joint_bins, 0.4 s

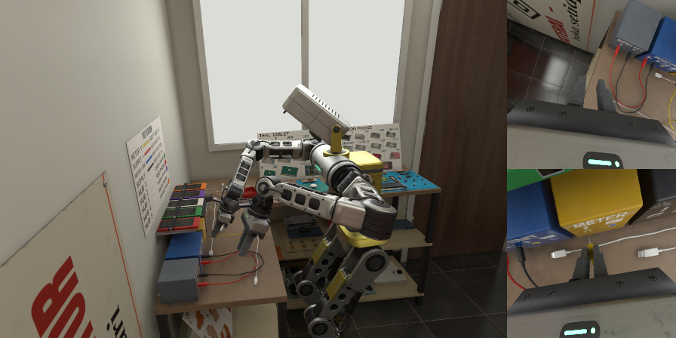R joints 96 7 -112 80 69 -63 83, 556 8 49, 48 -1 -88, -1 -100 0, 9. L joints 131 78 -117 115 85 -79 45, 447 370 205, 43 6 -90, 14 -99 0, 21. Torso joints 370. Base. Camera 448 1152 740, -6 -94 -34, -99 8 -6

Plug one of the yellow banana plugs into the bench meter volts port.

125 125 130 114 131 130 117 1 128 128 128 128 128 128 128 48 128 128 128 128
